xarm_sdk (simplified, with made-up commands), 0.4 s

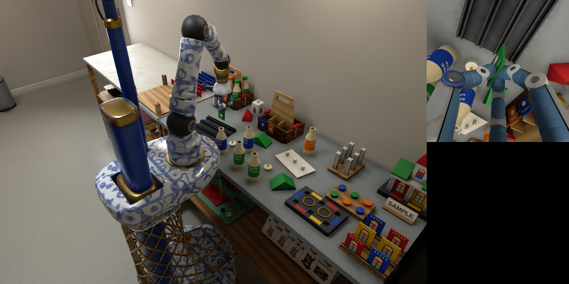R 397 169 163, -2 0 -100, 100 8 -2, 0, tips 0 -11 146, 6 4 146, -5 4 146. Base. Camera -421 -855 947, 47 64 -60, 79 -62 -4
arm.set_servo_cartesian([396.5, 169.1, 162.8, -178.9, -0.4, 94.5])
arm.set_gripper_position(2)
arm.move_thumb(0.0, -11.2, 146.5)
arm.move_index(5.9, 3.7, 146.2)
arm.move_middle(-5.1, 3.7, 146.2)
base.move(0.0, 0.0, 0.0)

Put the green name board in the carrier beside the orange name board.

arm.set_servo_cartesian([454.8, 98.8, 188.5, -178.7, 0.1, 92.9])
arm.set_gripper_position(0)
arm.move_thumb(0.0, 1.6, 140.0)
arm.move_index(-9.3, -5.3, 135.5)
arm.move_middle(10.9, -6.0, 135.5)
base.move(0.0, -0.1, 0.0)
